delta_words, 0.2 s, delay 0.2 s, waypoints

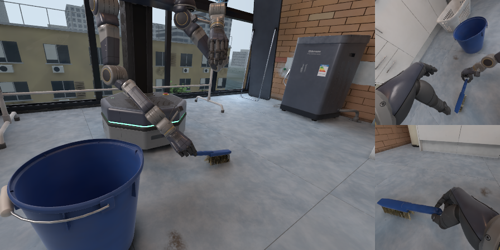R 49 416 713, 48 82 31, 55 -1 -83, 6, tips 15 32 123, 16 63 124, 7 44 63, -10 42 56, -22 41 51. L 106 23 814, 0 100 0, 0 0 100, 96, tips 15 12 123, 21 -106 124, 4 -106 125, -13 -107 122, -28 -104 102. Camera 529, 2 37 93, 100 -6 0

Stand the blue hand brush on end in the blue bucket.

R left 13 up 133 near 17 tipaway 4 cw 1 tipright 5 close 6t505533484i506468484m500501500r500501499l500500500 L right 1 up 1 tipaway 0
